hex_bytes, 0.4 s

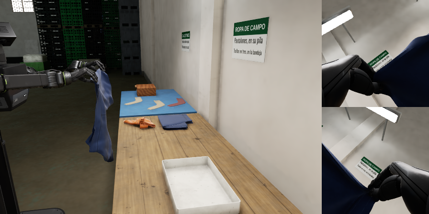R -328 177 1108, 72 57 40, 50 -82 27, 0, tips 11 33 105, 19 41 105, 4 43 106, -11 38 103, -23 40 92. L -393 178 1528, 81 57 -16, -56 82 11, 0, tips 13 -30 105, 18 -42 105, 4 -42 106, -10 -39 102, -23 -40 91. Base. Camera 1470, 0 28 96, 100 1 0

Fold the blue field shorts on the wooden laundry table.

80068F8FC800800800FFF80080080080080080080080080080080080080080080080397E8FE800800800FFF800800800800800800800800800800800800800800800800800800
